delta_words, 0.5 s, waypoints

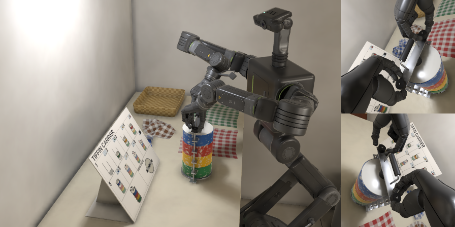R 134 691 1431, 0 100 0, -82 0 -57, 17, tips 14 30 124, 23 60 125, 6 64 125, -10 43 56, -22 42 51. L 98 690 1278, 0 100 0, 63 0 -78, 29, tips 15 -24 125, 24 -69 125, 6 -68 125, -10 -41 62, -21 -40 56. Base. Camera 954, 0 44 90, 100 0 0

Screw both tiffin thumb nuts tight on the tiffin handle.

R right 0 tipaway 0 close 14t502516495i500494498m500492496r500499500l500500500 L right 0 ccw 43 close 1t500500500i500500500m500500500r500501503l501501503 B500500500
